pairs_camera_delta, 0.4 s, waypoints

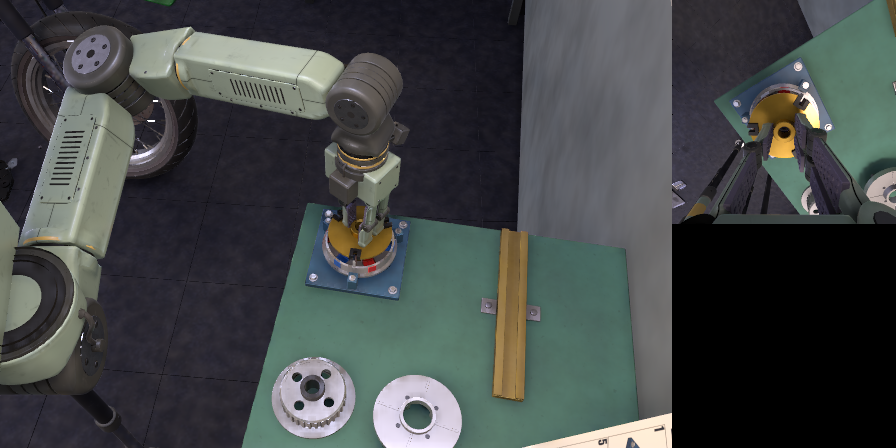R 35 -2 920, 1 58 82, 76 53 -39, 26. Base. Camera 1694, -1 -58 -82

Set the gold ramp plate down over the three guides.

position x=+0 y=+6 z=+9 grip=-6 | base forward=+0 left=+0 turn_left=+0.0
